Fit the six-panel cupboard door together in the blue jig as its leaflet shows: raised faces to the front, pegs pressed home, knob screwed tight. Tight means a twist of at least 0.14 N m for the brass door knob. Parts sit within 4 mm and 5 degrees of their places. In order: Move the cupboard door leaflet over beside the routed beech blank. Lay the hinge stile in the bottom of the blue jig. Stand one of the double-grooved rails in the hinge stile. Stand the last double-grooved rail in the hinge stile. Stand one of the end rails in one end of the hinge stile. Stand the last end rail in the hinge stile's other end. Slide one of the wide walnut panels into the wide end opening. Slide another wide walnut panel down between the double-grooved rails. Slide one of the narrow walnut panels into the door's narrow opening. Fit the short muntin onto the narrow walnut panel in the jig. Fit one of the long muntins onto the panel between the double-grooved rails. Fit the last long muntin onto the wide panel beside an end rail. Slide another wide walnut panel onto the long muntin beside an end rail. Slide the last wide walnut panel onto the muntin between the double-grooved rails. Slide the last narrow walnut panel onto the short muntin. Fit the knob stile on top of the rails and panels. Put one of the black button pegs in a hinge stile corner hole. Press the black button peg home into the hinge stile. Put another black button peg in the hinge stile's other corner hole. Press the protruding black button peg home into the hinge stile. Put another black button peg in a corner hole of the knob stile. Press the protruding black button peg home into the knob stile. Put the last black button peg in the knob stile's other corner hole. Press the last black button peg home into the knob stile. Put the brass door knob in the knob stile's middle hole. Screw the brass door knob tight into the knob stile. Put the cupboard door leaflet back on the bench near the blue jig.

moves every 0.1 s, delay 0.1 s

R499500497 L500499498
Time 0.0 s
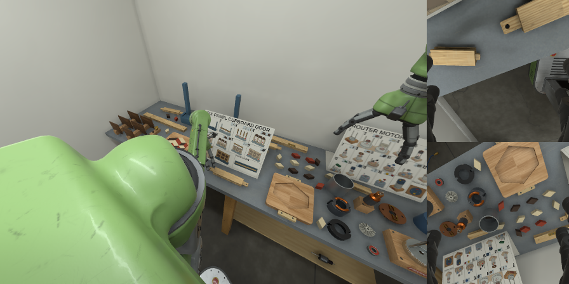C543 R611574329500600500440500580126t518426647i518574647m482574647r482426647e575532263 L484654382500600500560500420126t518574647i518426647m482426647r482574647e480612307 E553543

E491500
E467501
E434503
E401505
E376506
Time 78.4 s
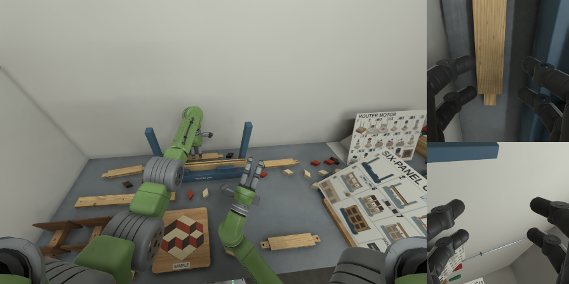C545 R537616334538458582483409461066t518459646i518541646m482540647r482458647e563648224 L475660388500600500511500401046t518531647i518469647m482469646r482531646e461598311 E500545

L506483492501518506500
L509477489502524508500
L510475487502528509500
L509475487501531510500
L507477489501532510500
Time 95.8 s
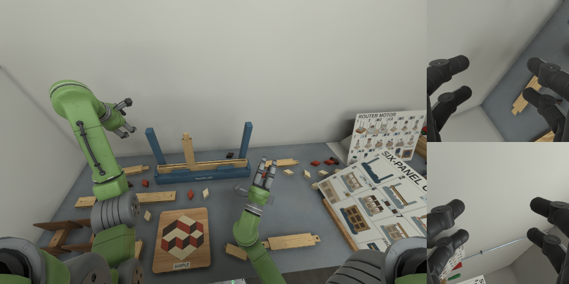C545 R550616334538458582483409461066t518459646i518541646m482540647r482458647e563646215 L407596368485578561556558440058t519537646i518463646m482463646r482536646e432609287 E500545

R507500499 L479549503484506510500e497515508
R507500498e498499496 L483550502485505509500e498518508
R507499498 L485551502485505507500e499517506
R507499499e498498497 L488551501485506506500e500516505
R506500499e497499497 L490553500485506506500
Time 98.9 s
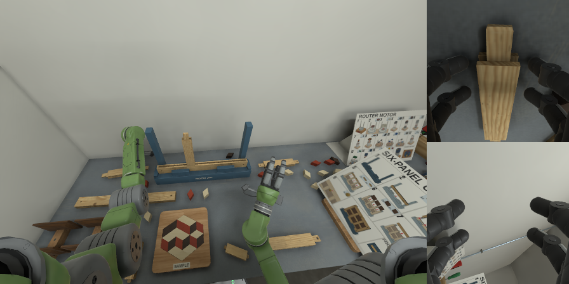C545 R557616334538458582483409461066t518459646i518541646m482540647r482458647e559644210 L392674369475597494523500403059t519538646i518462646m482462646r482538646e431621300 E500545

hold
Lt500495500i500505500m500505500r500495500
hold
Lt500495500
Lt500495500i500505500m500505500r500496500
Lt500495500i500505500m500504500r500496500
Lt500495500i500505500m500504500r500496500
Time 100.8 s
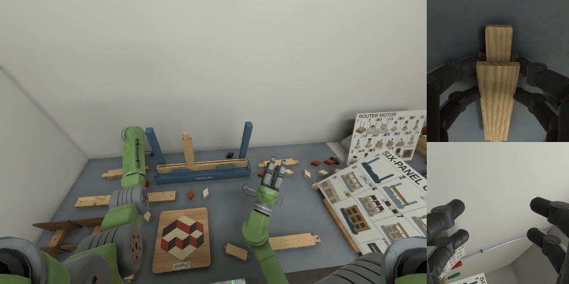C545 R557616334538458582483409461066t518459646i518541646m482540647r482458647e559644210 L392674369475597495523500403031t518523646i518477646m482475646r482524646e431621300 E500545

L500491499
L501481499
R501499499 L501472497505500500500
L502468494511499498500
L506463485518498496500
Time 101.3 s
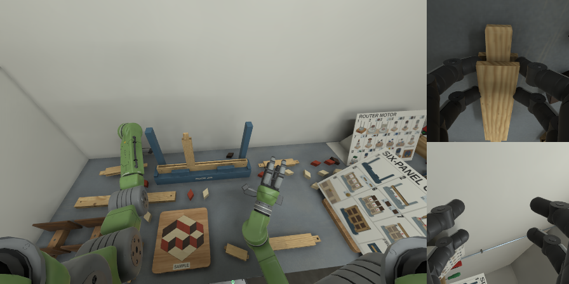C545 R558616334538458582483409461066t518459646i518541646m482540647r482458647e559644209 L392667368475597499522505403031t518523646i518477646m482475646r482524646e431621298 E500545

L511457478523497495500
L515455473524496494500
L519455473522496493500e507515463
L522458474519496493500e507512468
L525461476517495493500
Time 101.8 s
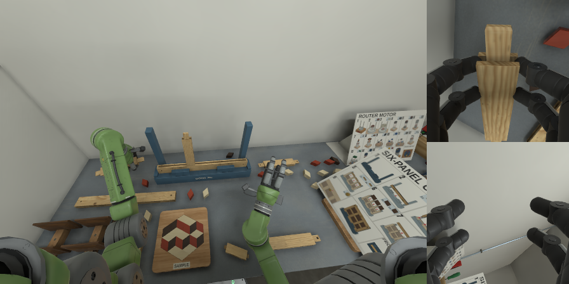C545 R558616334538457582483410461066t518459646i518541646m482540647r482458647e559644210 L400644359484591537530540414031t519523646i518477646m482475646r482524646e434630279 E500545

L528463477516495492500
L532464478516495492500
L536465479516494491500
L539467480515493490500
L541470483514494490500
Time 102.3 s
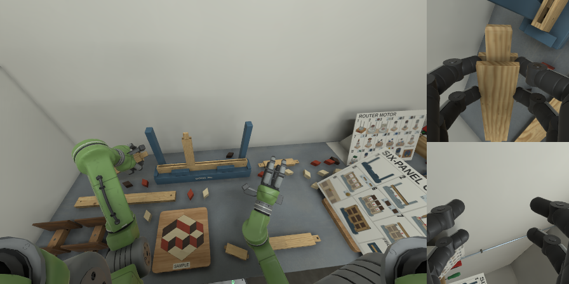C545 R558616334538457582483409461066t518459646i518541646m482540647r482458647e559645210 L416625348491578562546559433031t519523646i518477646m482475646r482524646e440633263 E500545

L544473486514494490500
Re500500501 L546476489514493489500e513508481
L548478492513493488500e511508484
Re500500500 L549481495512493488500e510508488
L550484497511493488500
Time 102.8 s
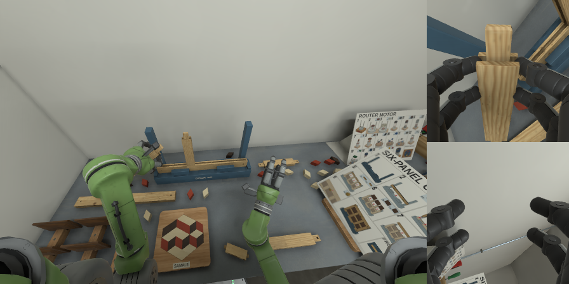C545 R557615334538458582483409461066t518459646i518541646m482540647r482458647e559644210 L440611342495562578565562455031t519523646i518477646m482475646r482524646e448636252 E500545

L551486499511493487500
L552488502511493487500
L551490505510493487500
L551492507509493486500
Re500499500 L551494509509493486500e516505512
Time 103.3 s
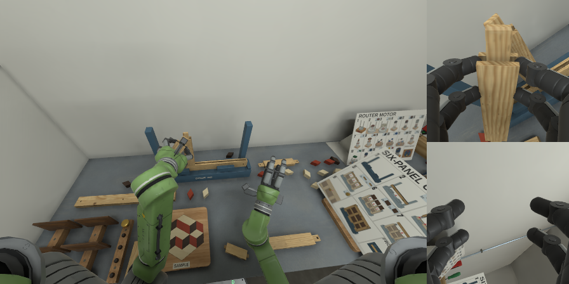C545 R557615334538458582483409461066t518459646i518541646m482540647r482458647e559644210 L467604344495547588583551477031t519523646i518477646m482475646r482524646e452639250 E500545

L551495511509493486500
L551496514509492485500
L549497516508492483500
L548498518508492482500
L546500520509492481500
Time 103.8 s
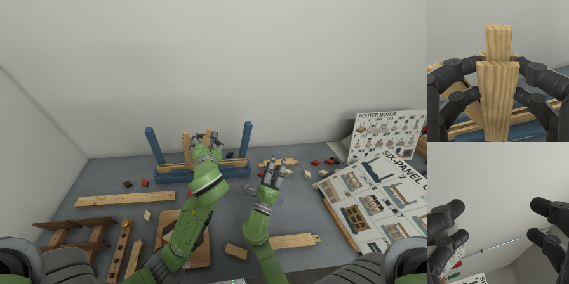C545 R557616334538458582483409461066t518459646i518541646m482540647r482458647e559644210 L494602352493534594596527497031t518523646i518477646m482475646r482524646e463640257 E500545

L536501519508492481500
L524502516507493483500
L511501509504496489500i500536483m500538481r500464484
L502500502
hold
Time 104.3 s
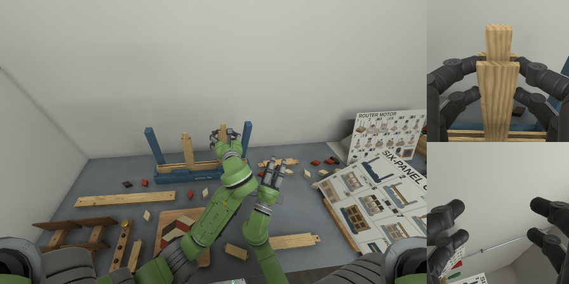C545 R557616334538458582483409461066t518459646i518541646m482540647r482458647e558644210 L508602360489526596599500511031t518523646i518477646m482475646r482524646e472638262 E500545

L498499498
hold
hold
L498503504501500501500
L497506508
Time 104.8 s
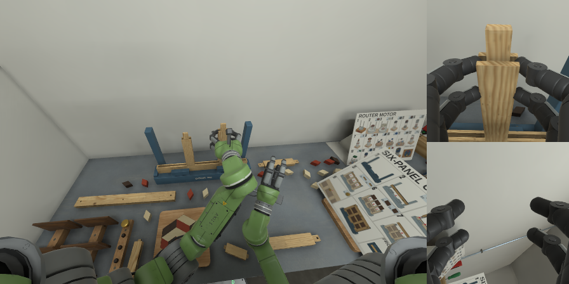C545 R557616334538458582483409461066t518459646i518541646m482540647r482458647e559644210 L508603360490526596599500510031t518523646i518477646m482475646r482524646e472638262 E500545

L497507507
L497506503501500500500
L498506500
L499506499
hold
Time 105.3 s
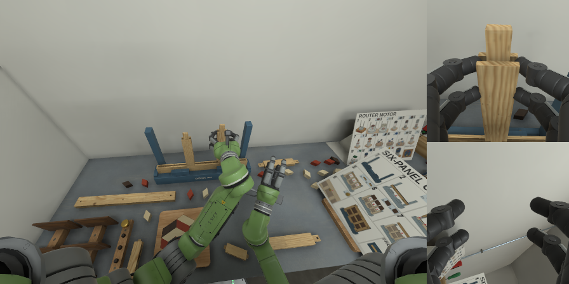C545 R557616334538458582483409461066t518459646i518541646m482540647r482458647e559644210 L507606363489525596599501511031t518523646i518477646m482475646r482524646e470640262 E500545

L499501499
hold
hold
L499499498
hold
L499499498
L499499498
hold
L499499498
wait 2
L499507499
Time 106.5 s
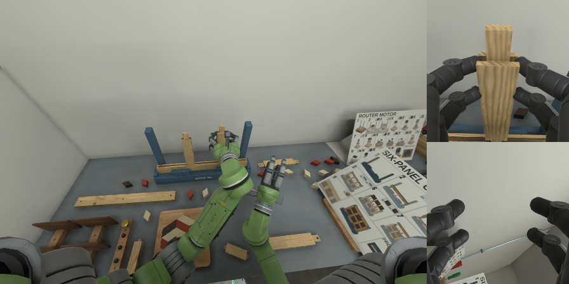C545 R557616334538458582483409461066t518459646i518541646m482540647r482458647e559644210 L507607363489524596599501511031t519523646i518477646m482475646r482525646e470640261 E500545

L499515498
L499516498
L499511499
L499506499
hold
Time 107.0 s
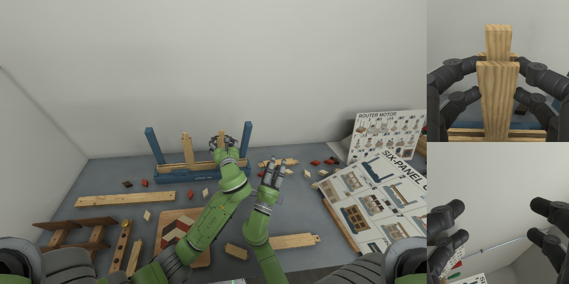C545 R557616334538458582483409461066t518459646i518541646m482540647r482458647e559644210 L507614363489524596599501511031t519523646i518477646m482475646r482525646e467642259 E500545

hold
Lt500487496i500520494m500521493r500481494
L499500499t500499500i500501500m500501500r500499500
Lt500501500i500499500m500499500r500501500
Lt500501500i500499500m500499500r500501500
Lt500502500i500499500m500499500r500501500
Lt500502500i500498500m500498500r500502500
Lt500509500i500491500m500491500r500509500
Lt500511500i500488500m500490500r500510500
Lt500508500i500491500m500493500r500508500
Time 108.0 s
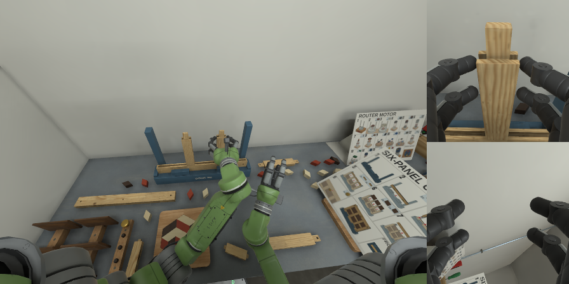C545 R557616334538458582483409461066t518459646i518541646m482540647r482458647e559644210 L507614363489525596599501511046t519531646i518469647m482468647r482531647e467642259 E500545

Li500496500
Lt500501500m500499500r500501500
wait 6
L500499500
hold
hold
L499500499
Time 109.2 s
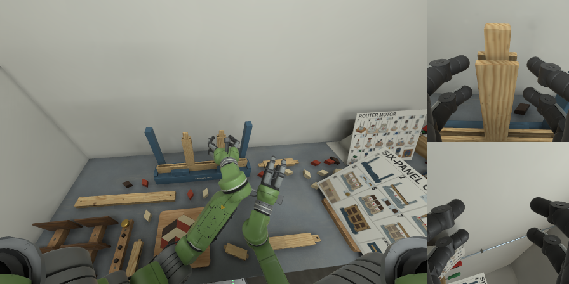C545 R557616334538458582483409461066t518459646i518541646m482540647r482458647e559644210 L507614363489525596599501511058t519537646i518463646m482463647r482537647e467642259 E500545

Rt500503500i500497500m500498500r500503500 L499499497
Ri500495500m500495500r500505500 L500493486
Rt500509500i500487499m500487499r500513499 L502486475
Rt500502500i500498500m500497500r500503500 L502482468498500502500
Rt500499500i500502500m500502500r500498500 L499483467495501505500
Ri500506501 L489494475489504512500
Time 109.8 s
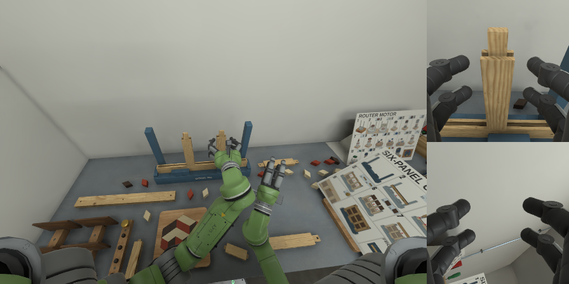C545 R557616334538458582483409461051t518466646i518532646m482532646r482467646e559644210 L508609354490525596599502510058t519537646i518463646m482463647r482537647e468642256 E500545

Rr500497500 L477507484483507519500
Rm500502500 L465518490480508522500
L458523491480509523500
L455526492482510522500
L454526492483510521500
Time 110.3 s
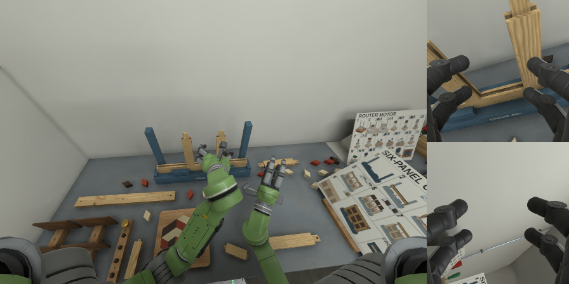C545 R557616334538458582483409461060t518462646i518538647m482538646r482462646e559644210 L495615345489548587593535493058t519537646i518463646m482463647r482537647e463640254 E500545

L454526493484511521500
L454526494486513521500e483504487
L453525495486515521500e484505486
L453524495486517521500e487503486
L454520496487519521500e490503488
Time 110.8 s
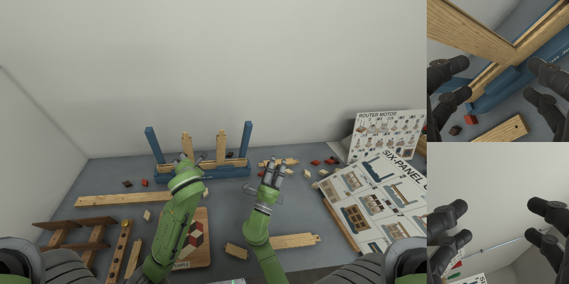C545 R557615334538458582483409461060t518462646i518538647m482538646r482462646e559644210 L470629342486566574568561459058t519537646i518463646m482463647r482537647e452641248 E500545

Re500497500 L456518496488521521500e494504491
L460514497490522519500
L464510499491523518500
L466508499491525517500
L468504500491527517500
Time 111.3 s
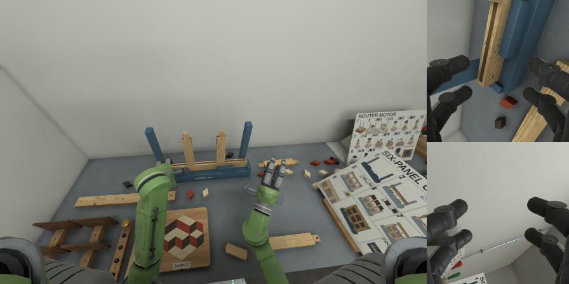C545 R557616334538458582483409461060t518462646i518538647m482538646r482462646e559644210 L448639340488575565522566428058t519537646i518463646m482463647r482537647e449643243 E500545

L470501500492527515500
L472499501493527513500
L476498501494524511500
L480499501495520508500
L488498501497511504500
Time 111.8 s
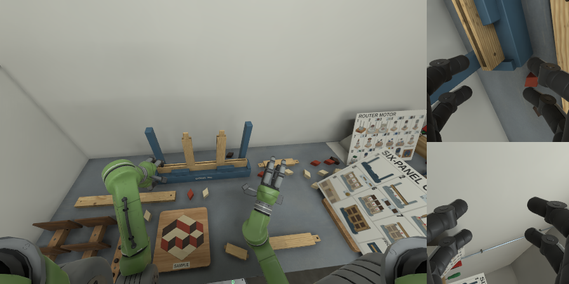C545 R557616334538458582483409461060t518462646i518538647m482538646r482462646e559644210 L433640340498582558469554422058t519537646i518463646m482463647r482537647e447642250 E500545

hold
hold
hold
hold
L500500499
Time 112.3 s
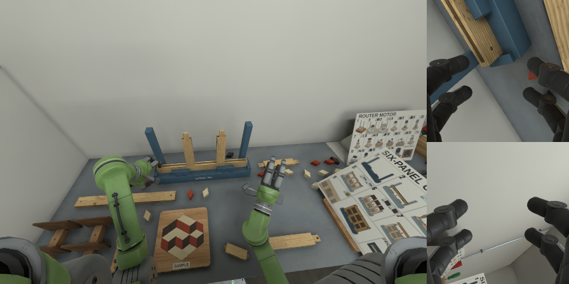C545 R557616334538458582483409461060t518462646i518538647m482538646r482462646e559644210 L430639341500583556459551424058t519537646i518463646m482463647r482537647e446640252 E500545

L501501499
hold
hold
hold
R500498499 L500497499
R500493499e500493500 L500492499e499495502
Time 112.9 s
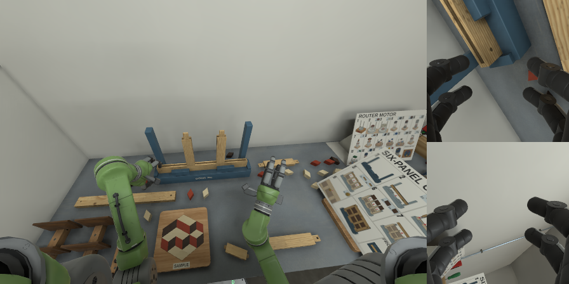C545 R557616334538458582483409461060t518462646i518538647m482538646r482462646e559644210 L430640340500583555459551424058t519537646i518463646m482463647r482537647e446641252 E500545

R500486499e500485500 L500486499e500488501
R500479499e500480500 L500479500e500481501
R500474499e500480500 L500474499e499477502
R500474499e500479500 L500473499e499477502
R500477499e500479500 L500477499e500478501
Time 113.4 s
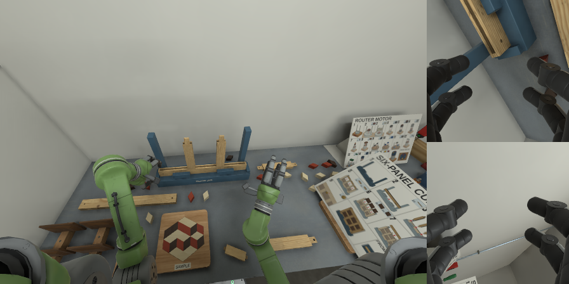C545 R557614334538457582483409461060t518462646i518538647m482538646r482462646e559645210 L430638340500583556459551424058t519537646i518463646m482463647r482537647e446641253 E500545

R500479499e500479500 L500479500e500480500
R500480499e500479500 L500480499e500480499
R500479499e500479500 L501478499e500479500
R500479499e500479500 L500478499e500479500
R500479499e499479500 L500480499e500480499
